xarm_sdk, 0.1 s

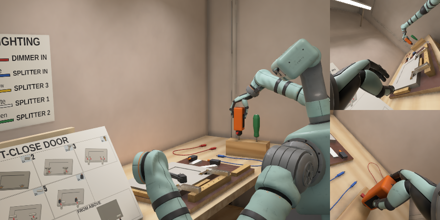R 593 -519 186, 1 10 -99, 99 14 3, 38, tips 13 12 105, 17 63 105, 3 63 105. L 444 287 147, 39 -51 -77, -47 61 -64, 22, tips 13 -22 104, 18 -56 105, 4 -57 106. Base. Camera -233 1136 490, 60 -79 -15, -80 -60 -2
right.set_servo_cartesian([593.3, -518.8, 186.3, 178.5, -5.7, 98.3])
right.set_gripper_position(403)
right.move_thumb(13.0, 12.3, 104.8)
right.move_index(17.3, 62.9, 105.4)
right.move_middle(3.3, 63.3, 105.5)
left.set_servo_cartesian([444.4, 287.4, 147.5, -140.1, 0.0, -142.6])
left.set_gripper_position(227)
left.move_thumb(12.9, -22.3, 104.5)
left.move_index(17.7, -56.2, 104.9)
left.move_middle(3.5, -56.5, 105.6)
base.move(0.0, 0.0, 0.0)

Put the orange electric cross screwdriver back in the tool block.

right.set_servo_cartesian([593.1, -518.9, 186.5, 178.5, -5.7, 98.3])
right.set_gripper_position(436)
right.move_thumb(13.0, 10.9, 104.8)
right.move_index(17.4, 65.4, 105.4)
right.move_middle(3.3, 65.7, 105.5)
left.set_servo_cartesian([444.2, 287.2, 147.6, -140.0, 0.0, -142.6])
left.move_thumb(13.0, -22.0, 104.5)
left.move_index(17.8, -56.4, 104.9)
left.move_middle(3.5, -56.6, 105.9)
base.move(0.1, -0.2, 0.0)
